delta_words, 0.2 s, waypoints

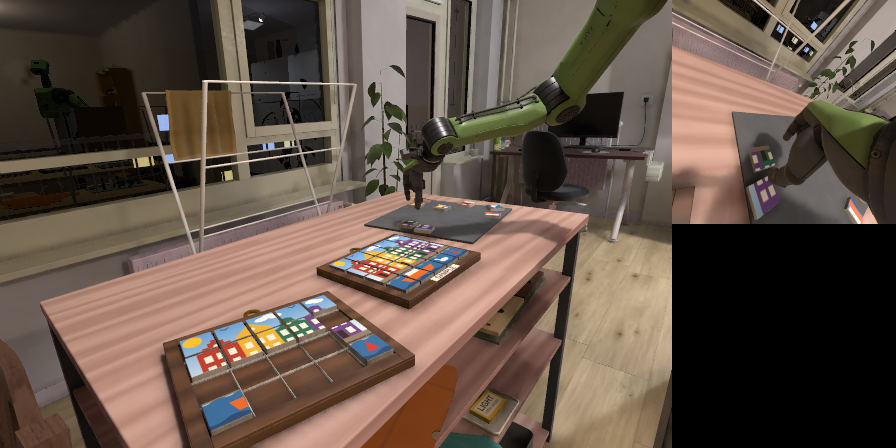R 201 246 1023, -1 99 13, -19 -13 97, 34, tips 15 13 125, 15 80 125, 6 43 74, -10 40 66. Base. Camera 335, -1 29 96, 100 5 0

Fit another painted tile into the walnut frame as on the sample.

R right 5 down 4 near 1 tipnear 1 cw 9 tipright 3 open 1t500500500i500499500m500500500r500500500 B500500500
